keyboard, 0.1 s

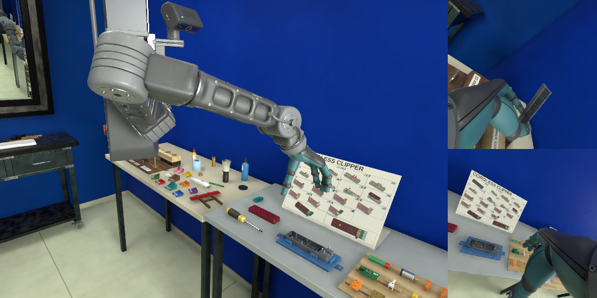R 225 317 681, 0 100 0, 92 0 39, 96, tips 15 -12 123, 21 106 124, 4 106 125, -13 107 122. L -546 518 1944, 77 9 63, 64 -22 -74, 11, tips 15 -28 124, 15 -65 125, 6 -45 64, -10 -42 57. Base. Camera 1534, 1 30 95, 100 -3 0

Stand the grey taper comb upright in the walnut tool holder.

L> d2 w2 k1 j1 x11
